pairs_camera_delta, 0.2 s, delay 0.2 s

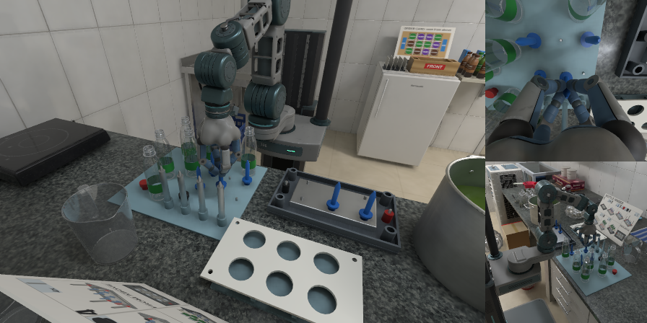R -61 20 662, -1 84 54, 38 51 -78, 6, tips 0 -12 157, 13 0 157, 0 13 157, -12 0 157. Base. Camera 484, 1 -84 -55

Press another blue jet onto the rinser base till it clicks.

position x=+103 y=-13 z=-20 rotation rx=+0.4 ry=-4.5 rz=-2.8 grip=-6 thumb thumb_x=+0 thumb_y=+23 thumb_z=-15 index index_x=-33 index_y=+0 index_z=-25 middle middle_x=+0 middle_y=-35 middle_z=-26 ring ring_x=+34 ring_y=+0 ring_z=-26 | base forward=+0 left=+0 turn_left=+0.0
